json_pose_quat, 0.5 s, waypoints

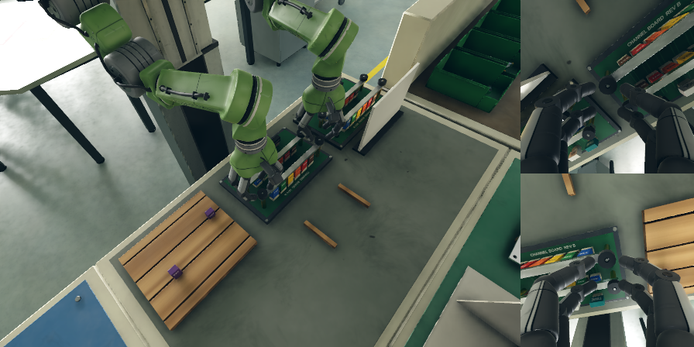R 394 -161 953, 0 0 -100, -21 -98 0, 30, tips 18 -23 147, 18 23 147, -18 23 146, -18 -23 146. L 401 64 952, 0 0 -100, -65 -76 0, 30, tips 18 23 146, 18 -23 147, -18 -22 146, -18 23 147. Base. Camera 661 -378 1492, -43 37 -82, 73 68 -7
{"right": {"position": [0.394, -0.161, 0.953], "rotation": [0.001, 0.995, -0.103, -0.001], "gripper": 0.030, "thumb": [0.018, -0.023, 0.147], "index": [0.018, 0.023, 0.147], "middle": [-0.018, 0.023, 0.146], "ring": [-0.018, -0.023, 0.146]}, "left": {"position": [0.401, 0.064, 0.952], "rotation": [0.001, -0.938, 0.348, 0.000], "gripper": 0.030, "thumb": [0.018, 0.023, 0.146], "index": [0.018, -0.023, 0.147], "middle": [-0.018, -0.022, 0.146], "ring": [-0.018, 0.023, 0.147]}, "base": [0.000, 0.000, 0.000]}

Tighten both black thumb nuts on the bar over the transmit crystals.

{"right": {"position": [0.395, -0.165, 0.949], "rotation": [0.001, 1.000, 0.007, -0.002], "gripper": 0.022, "thumb": [0.018, -0.018, 0.147], "index": [0.018, 0.018, 0.147], "middle": [-0.018, 0.019, 0.146], "ring": [-0.018, -0.019, 0.146]}, "left": {"position": [0.399, 0.061, 0.948], "rotation": [0.000, -0.971, 0.239, 0.002], "gripper": 0.021, "thumb": [0.018, 0.018, 0.146], "index": [0.018, -0.017, 0.147], "middle": [-0.018, -0.018, 0.147], "ring": [-0.018, 0.018, 0.147]}}
